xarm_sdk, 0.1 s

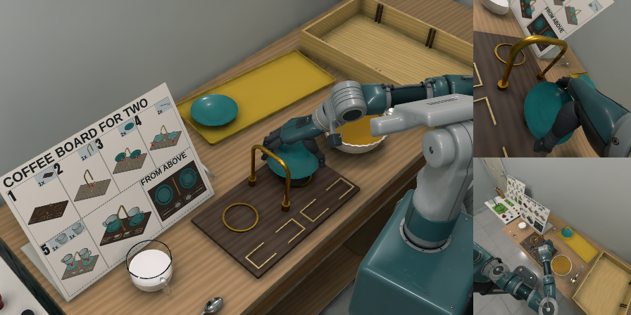R 424 -249 58, 1 1 -100, 92 40 1, 96, tips 16 -22 117, 22 119 117, 5 116 119, -12 114 117, -28 109 99. Base. Camera -22 625 1090, 40 -56 -72, -82 -57 -1
arm.set_servo_cartesian([424.1, -249.2, 57.7, 179.5, -0.2, 113.7])
arm.set_gripper_position(850)
arm.move_thumb(16.0, -22.0, 117.3)
arm.move_index(21.8, 118.8, 116.5)
arm.move_middle(4.5, 116.0, 119.4)
arm.move_ring(-12.3, 113.6, 117.2)
arm.move_little(-28.1, 108.8, 99.2)
base.move(0.0, 0.0, 0.0)

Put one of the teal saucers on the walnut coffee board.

arm.set_servo_cartesian([415.0, -241.3, 43.2, 179.5, -0.2, 118.2])
arm.move_thumb(13.2, -17.7, 118.2)
arm.move_index(20.5, 105.9, 121.5)
arm.move_middle(4.4, 110.8, 121.0)
arm.move_ring(-11.5, 110.0, 118.4)
arm.move_little(-28.0, 109.6, 99.3)
base.move(0.1, -0.2, 0.0)
